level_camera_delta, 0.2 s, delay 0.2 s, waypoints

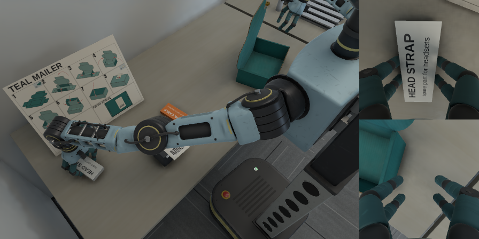R 497 745 1092, -31 95 -3, 14 7 99, 52, tips 19 -34 131, 19 34 131, -19 34 131, -19 -34 131. L -360 848 408, 0 100 0, 54 0 84, 51, tips 19 32 130, 19 -35 131, -19 -35 131, -19 32 131. Base. Camera 1619, -1 81 58, 100 1 0

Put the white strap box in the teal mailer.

R500500500500501500501i500500500m500500500r500500500 L500463500501500500485t500486497i500523495m500524495r500477494 B500500501
